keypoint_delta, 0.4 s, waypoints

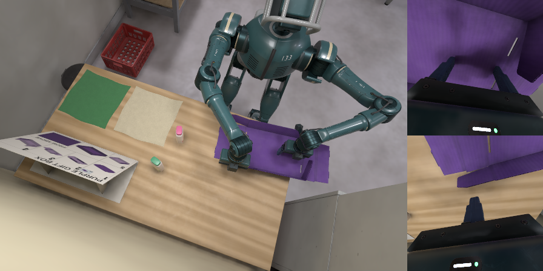R 164 975 219, -2 99 -13, 98 -1 -22, 0. L 454 1046 298, 0 100 -1, 98 -1 -22, 89. Base. Camera 1883, 5 94 35, 100 -5 0

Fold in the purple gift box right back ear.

R500500500 L501511501 B500500500
